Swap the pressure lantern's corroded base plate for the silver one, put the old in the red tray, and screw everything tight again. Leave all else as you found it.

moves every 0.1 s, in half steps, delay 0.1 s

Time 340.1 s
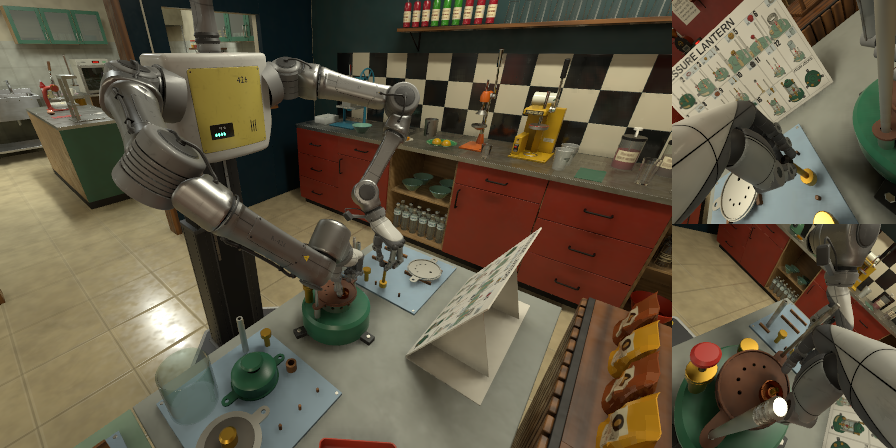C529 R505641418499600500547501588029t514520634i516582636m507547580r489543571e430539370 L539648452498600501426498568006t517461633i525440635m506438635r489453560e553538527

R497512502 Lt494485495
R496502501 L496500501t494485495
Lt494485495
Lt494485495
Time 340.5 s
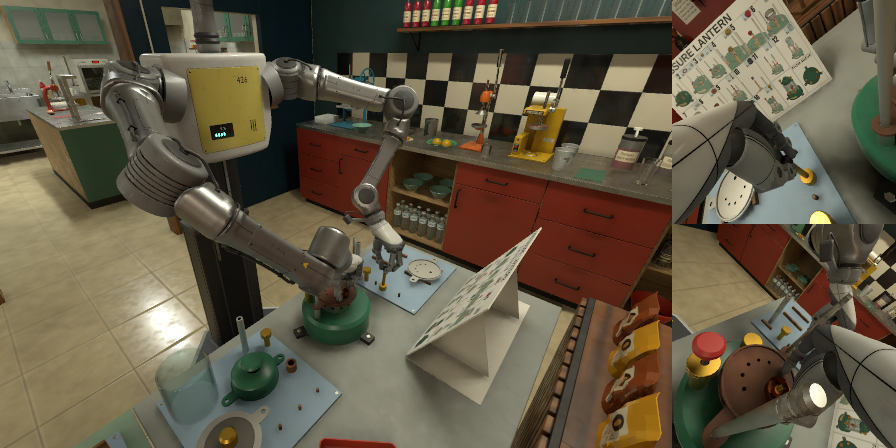C529 R505643418500600500547501588029t514520634i516582636m507547580r489543571e430543371 L539650452498600500426499567006t517462633i525440635m506438635r489453560e552540527

Lt494485495
Lt493485494
R498500497 L497498500t493485494
R496500495 Lt493485494
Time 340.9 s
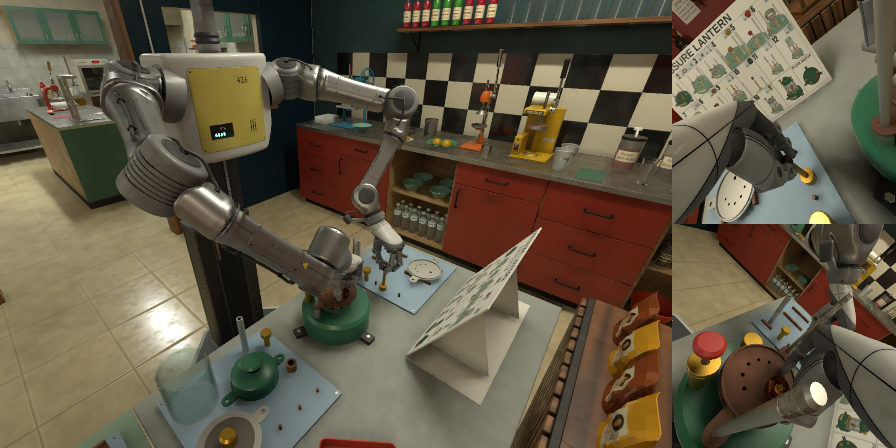C529 R505643418500600500547501588029t514520634i516582636m507547580r489543571e430543371 L539650452498600500426499567006t517461633i525440635m506438635r489453560e552540527

L497498500t493485495
Lt493486495
Lt493486495
Lt493485495
Rt501505500i500496500 Lt496492497i499504498m500504498
R493498498t501507500i500495500 Lt500499500i500501500m500501500
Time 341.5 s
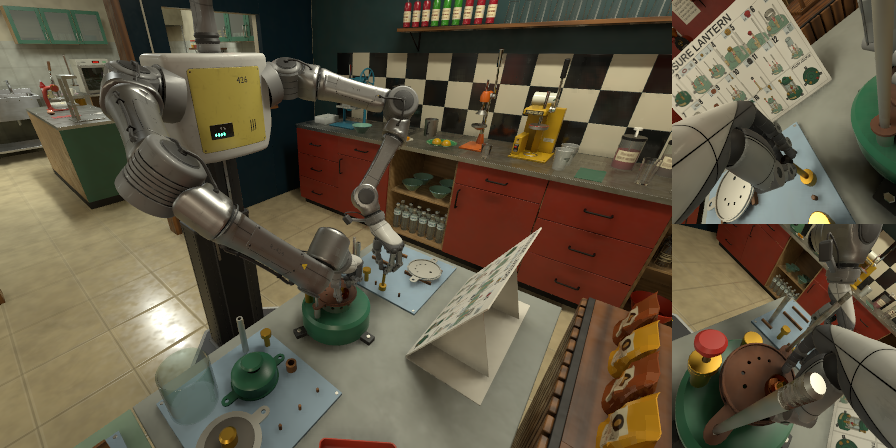C529 R505643417500600500547500588029t514520634i516583636m507547580r489543571e430543371 L538650451498600500426499567006t517462633i525440635m506438635r489453560e552540527

R492498496i500494500 Lt500501500i500499500m500499500
Rt501505500i500494500 L497496500i500499500
Rt501504500i500494500 Lt500500499i500499500m500499500
Rt501504500i500494500 Lt500501500i500499500m500499500
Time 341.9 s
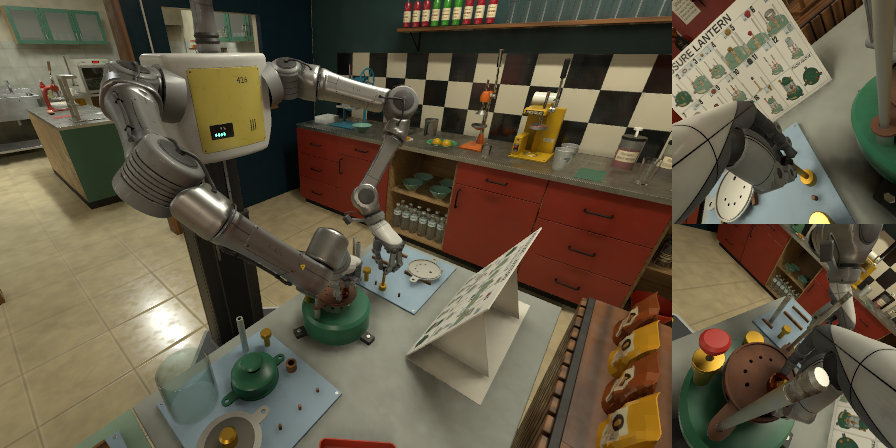C529 R504643417500600500547500588020t515527634i516578636m507547580r489543571e429543370 L538650451498600500426499567010t516464634i526439635m506437636r489453560e552540527

Rt500501500i500497500 L498488501t499504500i500495500m500495500
Rt500504499i500494499m500500499r500500499 L498466501t498509500i500488499m500489499r500502505
Rt501510497i501490497m500500497r500500497 L498442504t498510501i500487500m500489500e508458507
Rt501514496i502486496m500500496 L501422512502502499500i500491500r500501506e511438517
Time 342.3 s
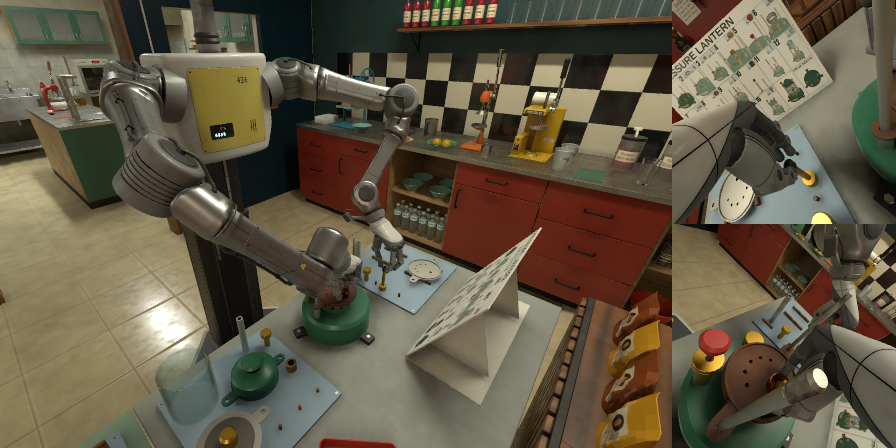C529 R504643417500600500547501588017t515528635i516575636m507547580r489543571e429543370 L538647451498600500426499567019t516468634i526434635m506432635r489454561e553538527

Rt501513497r500500497 L504412528500506500500t500503500r500501506e511426540
Rt501513497m500500497r500500497 L506414554500510500500r500501505e507424565
Rt501513497m500500497r500500497 L508420569500512500500t500499500r500501504e500434591
R497498502t501513497m500500497r500500497 L510424575500512500500m501500500e492444607
